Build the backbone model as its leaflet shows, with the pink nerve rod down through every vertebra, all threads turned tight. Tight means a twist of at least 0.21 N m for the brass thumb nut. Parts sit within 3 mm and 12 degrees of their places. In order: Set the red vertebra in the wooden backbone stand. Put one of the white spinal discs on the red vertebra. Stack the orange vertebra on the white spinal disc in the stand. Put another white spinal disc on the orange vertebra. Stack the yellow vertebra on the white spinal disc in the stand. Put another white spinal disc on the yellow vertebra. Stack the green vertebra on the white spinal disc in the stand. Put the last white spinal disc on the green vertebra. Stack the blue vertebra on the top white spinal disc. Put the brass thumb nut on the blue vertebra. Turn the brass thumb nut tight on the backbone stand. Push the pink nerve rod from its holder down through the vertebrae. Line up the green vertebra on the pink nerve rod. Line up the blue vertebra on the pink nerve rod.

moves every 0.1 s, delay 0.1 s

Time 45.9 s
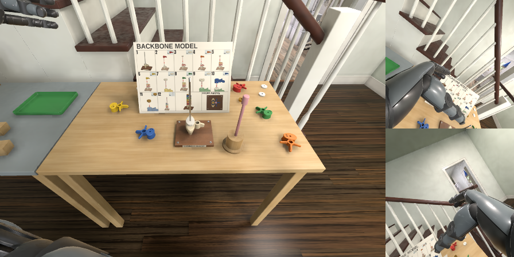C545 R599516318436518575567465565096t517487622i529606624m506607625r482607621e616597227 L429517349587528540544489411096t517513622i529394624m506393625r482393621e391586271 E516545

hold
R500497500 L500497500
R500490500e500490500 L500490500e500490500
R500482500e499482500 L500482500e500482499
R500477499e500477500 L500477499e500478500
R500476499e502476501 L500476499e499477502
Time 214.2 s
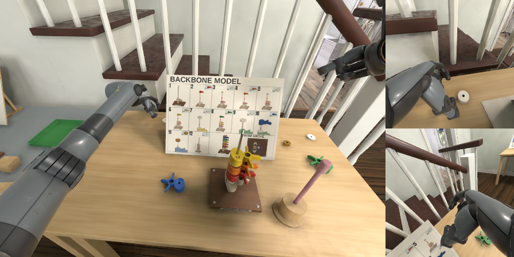C539 R595540360459564565589511545026t517517607i527575609m506544575r487540566e628531240 L461615417553585497507492401028t518484608i527423609m506457575r487460567e428577304 E503539

L511510497
L516516496500499500500
L519518495
L515518495
L510513498500500499500
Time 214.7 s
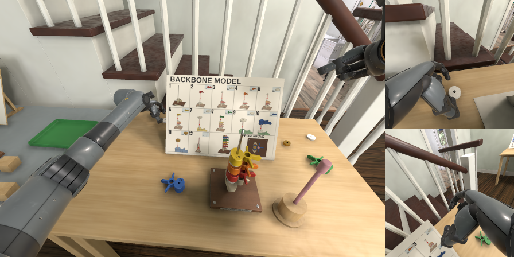C539 R595540360459564565589512545026t517517607i527575609m506544575r487540566e628531240 L468623415553585498508492401028t518484608i527423609m506457575r487460567e430583302 E503539

L506511499
L504509500
L501505500
L500503499
hold
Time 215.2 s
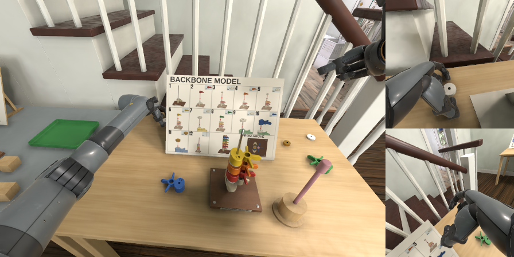C539 R595540360459564565589511545026t517517607i527575609m506544575r487540566e628531240 L470626415553585498508493401028t518484608i527423609m506457575r487460567e431584302 E503539

hold
L500502500
Lt500497499i500503500
Lt500495499i500505500
Lt500495500
Lt500496500i500505500
Li500505500
Lt500498500i500505500
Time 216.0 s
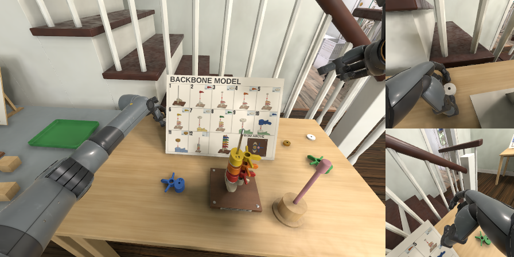C539 R595540360459564565589511545026t517517607i527575609m506544575r487540566e628531240 L470626415553585498508493401020t518479608i526429609m506457575r487460567e431584302 E503539

Lt500498500i500505500
Lt500502500i500501500
Lt500499499i500502499m500500499r500500499
Lt500498499m500500497r500500497
Lt500495499i500504499
Lm500500497r500500497
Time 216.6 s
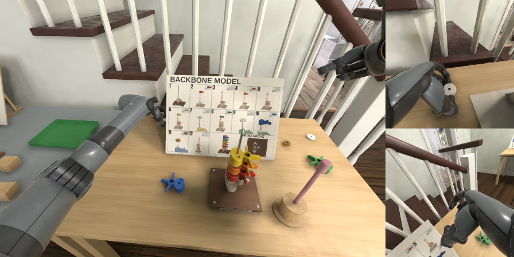C539 R595540360459564565589511545026t517517607i527575609m506544575r487540566e628531240 L470626415553585498508493401017t518478607i526432609m506457573r487460565e431584302 E503539

Lm500500497r500500497
Li500504499m500500497r500500497
Lm500500497r500500497
L500501499m500500497r500500497
L500496499
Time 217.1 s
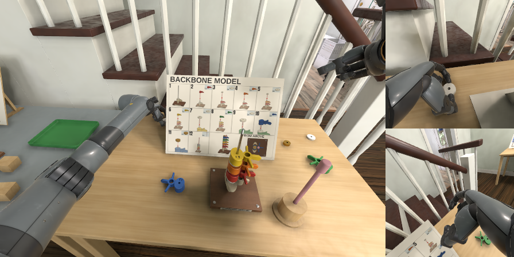C539 R595540360459564565589511545026t517517607i527575609m506544575r487540566e628531240 L470626415553585498508492401015t517476607i526432609m506456568r487459560e431584302 E503539

L498492500
L491488501t500499500i500504499m500499499r500498499
L484486501i500503499m500499500r500499500
L480486501m500500501r500499501
L478487501r500500502
